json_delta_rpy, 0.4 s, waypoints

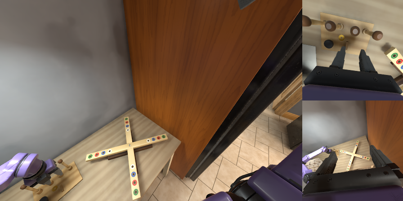R 344 -275 1607, 67 42 -61, 43 -89 -15, 94. L 438 407 922, 8 4 -100, 51 -86 1, 41. Base. Camera 132 -26 1564, 74 -24 -63, -31 -95 0

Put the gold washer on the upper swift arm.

{"right": {"position": {"x": 0.2, "y": 0.1, "z": 0.0}, "rotation": {"roll": -0.2, "pitch": 0.2, "yaw": -0.5}}, "left": {"position": {"x": -12.5, "y": 45.1, "z": -11.9}, "rotation": {"roll": -2.2, "pitch": 4.2, "yaw": 17.7}, "grip": 0.44}, "base": {"forward": 0.0, "left": 0.0, "turn_left": -0.1}}
